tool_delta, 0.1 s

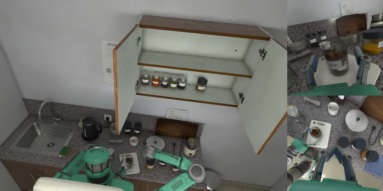R 99 1304 924, -8 85 52, 99 0 15, 0. L -45 1504 978, 47 0 88, 88 0 -47, 95. Base. Camera 2448, 4 60 80, 100 -6 0

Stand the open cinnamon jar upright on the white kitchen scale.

R500500500500500500500 L509500467500500500500 B500500500
